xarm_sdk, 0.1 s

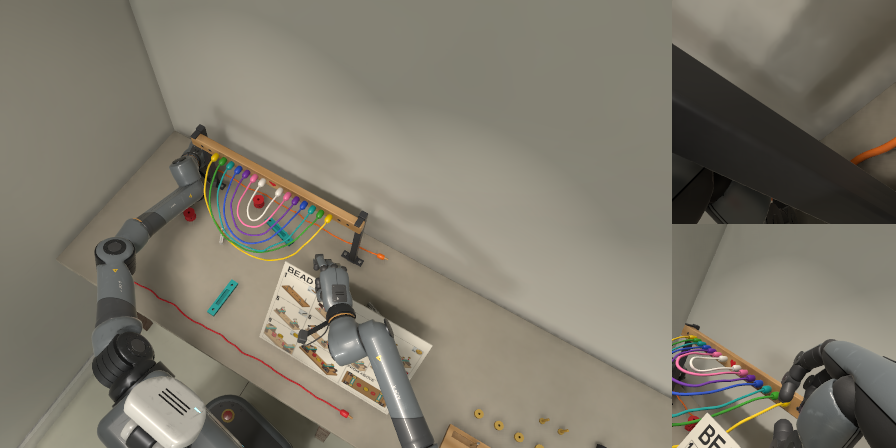R 519 53 326, 25 58 -78, 66 49 57, 7, tips 17 30 107, 25 63 109, 6 44 75, -13 40 67. L 656 689 16, 11 33 -94, -88 -41 -25, 0, tips 17 -37 108, 24 -50 109, 6 -45 63, -13 -42 57. Base. Camera 165 -213 1465, 38 25 -89, 66 -75 7
right.set_servo_cartesian([519.2, 53.3, 326.3, 143.6, -15.1, 137.6])
right.set_gripper_position(60)
right.move_thumb(17.4, 30.0, 107.5)
right.move_index(25.4, 62.8, 108.9)
right.move_middle(5.6, 43.9, 75.1)
right.move_ring(-13.1, 40.2, 66.8)
left.set_servo_cartesian([656.0, 689.1, 16.1, -165.2, 14.1, -61.3])
left.set_gripper_position(0)
left.move_thumb(17.2, -36.8, 107.8)
left.move_index(24.2, -49.7, 108.9)
left.move_middle(5.6, -45.0, 63.5)
left.move_ring(-13.5, -42.0, 56.6)
base.move(0.0, 0.0, 0.0)

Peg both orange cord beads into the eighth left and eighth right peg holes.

right.set_servo_cartesian([518.9, 53.1, 326.5, 143.5, -15.1, 137.6])
right.move_thumb(17.3, 30.2, 107.5)
right.move_index(25.4, 62.5, 108.9)
right.move_middle(5.6, 43.7, 74.6)
right.move_ring(-13.2, 40.1, 66.7)
left.set_servo_cartesian([648.6, 687.6, 37.1, -165.2, 14.1, -61.3])
left.move_thumb(18.2, -43.8, 104.7)
left.move_index(24.2, -43.6, 104.8)
left.move_middle(5.6, -44.6, 63.8)
left.move_ring(-13.4, -42.0, 56.5)
